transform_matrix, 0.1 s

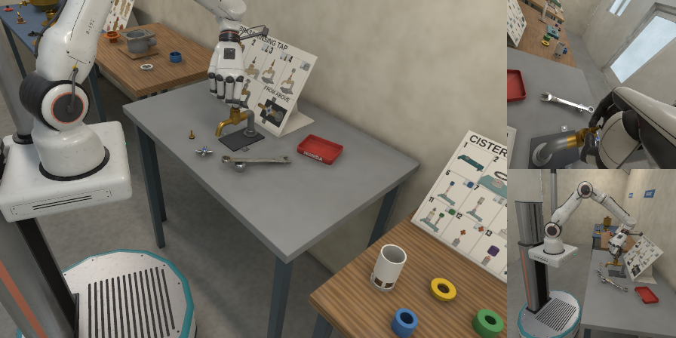R 539 142 984, -2 -4 -100, -33 -94 4, 4, tips 24 45 155, 27 79 158, 9 62 94, -14 58 83, -30 58 75. Base. Camera 223 -875 1570, 28 73 -62, 94 -33 4
matrix: 0.945 -0.326 -0.020 0.539 -0.327 -0.944 -0.037 0.142 -0.007 0.042 -0.999 0.984; gripper: 0.004; thumb: 0.024 0.045 0.155; index: 0.027 0.079 0.158; middle: 0.009 0.062 0.094; ring: -0.014 0.058 0.083; little: -0.030 0.058 0.075
base: 0.000 0.000 0.000

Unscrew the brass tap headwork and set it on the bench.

matrix: 0.990 0.138 0.007 0.541 0.138 -0.990 -0.044 0.140 0.000 0.044 -0.999 0.984; gripper: 0.000; thumb: 0.026 0.055 0.151; index: 0.028 0.069 0.153; middle: 0.009 0.062 0.090; ring: -0.014 0.058 0.081; little: -0.030 0.059 0.072
